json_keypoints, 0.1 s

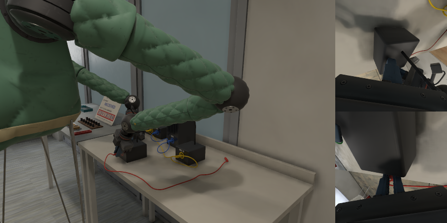R 454 233 46, -9 53 -85, -5 -85 -52, 10. L 558 268 92, -37 -48 -80, -5 -85 53, 0. Base. Camera -88 -784 539, 63 74 -24, 76 -65 0
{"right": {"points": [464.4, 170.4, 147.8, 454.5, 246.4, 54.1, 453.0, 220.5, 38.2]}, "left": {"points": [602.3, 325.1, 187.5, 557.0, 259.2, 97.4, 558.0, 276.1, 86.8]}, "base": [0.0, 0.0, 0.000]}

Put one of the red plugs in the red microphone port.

{"right": {"points": [471.5, 169.5, 148.5, 461.3, 241.0, 52.2, 460.3, 223.8, 41.7]}, "left": {"points": [599.7, 323.7, 177.0, 554.7, 259.0, 85.9, 555.8, 276.1, 75.5]}, "base": [0.0, -0.1, 0.000]}
